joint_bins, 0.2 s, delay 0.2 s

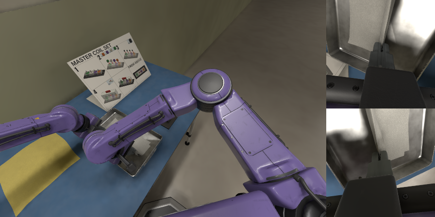R joints 105 -6 70 99 -58 -104 91, 377 68 50, 27 -27 -92, 65 -65 38, 2. L joints 118 57 47 116 -74 -52 -67, 503 195 49, 27 -28 -92, -65 65 -39, 2. Torso joints 739. Base. Head -12 50. Camera 125 -16 601, 63 -13 -77, -21 -98 0

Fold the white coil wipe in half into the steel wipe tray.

125 122 126 124 128 129 130 6 127 134 124 132 120 131 128 5 128 128 128 128 128 128
